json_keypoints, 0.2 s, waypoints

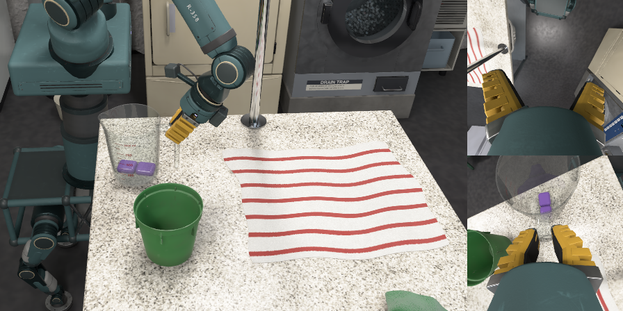R 285 -534 160, -55 14 -82, 25 97 0, 18. L 393 -18 460, 0 0 -100, 0 100 0, 87. Camera 239 -1486 848, 14 77 -62, 99 -13 6
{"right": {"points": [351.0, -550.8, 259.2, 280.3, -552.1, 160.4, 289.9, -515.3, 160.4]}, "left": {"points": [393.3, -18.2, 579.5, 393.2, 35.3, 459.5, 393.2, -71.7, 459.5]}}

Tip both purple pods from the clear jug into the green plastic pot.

{"right": {"points": [344.4, -566.9, 282.4, 277.2, -557.5, 182.4, 286.8, -531.3, 182.4]}, "left": {"points": [393.0, -18.1, 579.7, 393.0, 35.4, 459.7, 393.0, -71.6, 459.7]}}
